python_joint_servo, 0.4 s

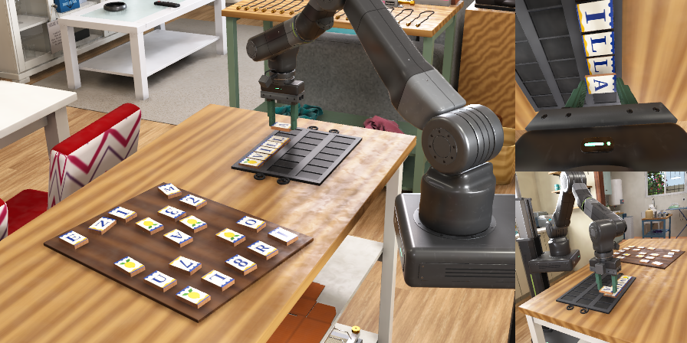R joints 50 62 54 1 65 64, 435 -539 51, -1 3 -100, 92 -40 -2, 55. Torso joints 456. Camera 353 1395 834, 7 -90 -43, -100 -7 -2
arm.servo_j([0.867, 1.085, 0.949, 0.013, 1.129, 1.110])
arm.gripper.move(0.055)
torso.move(0.456)

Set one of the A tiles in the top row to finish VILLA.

arm.servo_j([0.887, 1.130, 0.898, 0.015, 1.142, 1.072])
arm.gripper.move(0.042)
